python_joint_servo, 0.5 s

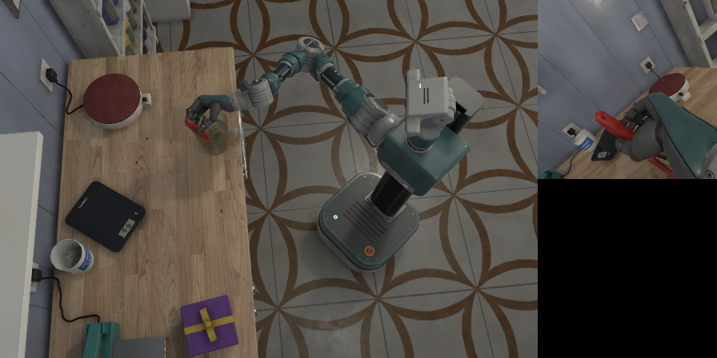R joints -44 73 69 122 35 -56 129, 499 -497 1134, 95 18 -24, 20 -98 4, 20, tips 16 27 125, 21 62 125, 4 62 125, -12 61 122, -27 59 109. Torso joints 585. Camera 760 137 2388, -23 -26 -94, -74 67 -1
arm.servo_j([-0.771, 1.277, 1.204, 2.125, 0.619, -0.980, 2.247])
arm.gripper.move(0.020)
arm.move_thumb(0.016, 0.027, 0.125)
arm.move_index(0.021, 0.062, 0.125)
arm.move_middle(0.004, 0.062, 0.125)
arm.move_ring(-0.012, 0.061, 0.122)
arm.move_little(-0.027, 0.059, 0.109)
torso.move(0.585)

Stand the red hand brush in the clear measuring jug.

arm.servo_j([-0.770, 1.280, 1.203, 2.123, 0.619, -0.980, 2.248])
arm.gripper.move(0.040)
arm.move_thumb(0.015, 0.018, 0.124)
arm.move_index(0.021, 0.074, 0.125)
arm.move_middle(0.004, 0.073, 0.125)
arm.move_ring(-0.012, 0.074, 0.122)
arm.move_little(-0.028, 0.075, 0.109)
